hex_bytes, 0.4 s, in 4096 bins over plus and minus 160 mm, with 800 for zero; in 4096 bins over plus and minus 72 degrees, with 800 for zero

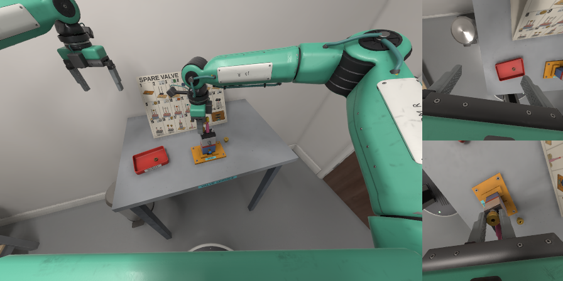R -41 366 420, 0 100 0, 1 0 100, 24. L -384 229 483, 0 100 0, 100 0 2, 110. Camera 530, 0 72 69, 100 0 0

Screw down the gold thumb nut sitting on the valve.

7F8829801800802B99D668007FF800800800800000
